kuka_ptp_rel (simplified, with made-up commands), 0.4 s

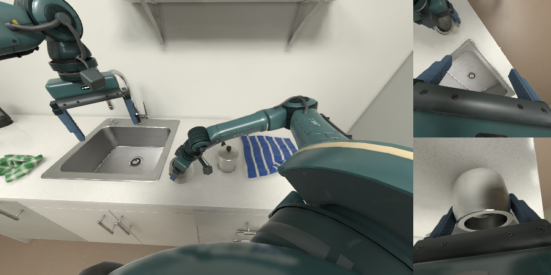R joints 79 57 -97 122 -122 59 -135, 449 -177 984, 39 20 -90, -46 89 0, 94. L joints 113 5 -92 69 -68 98 -116, 481 -21 1234, 0 0 -100, 0 100 0, 110. Torso joints 495. Base. Head -36 39. Camera 99 -51 1434, 63 -46 -63, -59 -81 0

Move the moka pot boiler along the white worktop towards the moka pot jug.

R: PTP_REL {A1 -3.61, A2 -3.87, A3 -2.24, A4 1.09, A5 -7.16, A6 -0.86, A7 5.40}
R: GRIP(84.8)
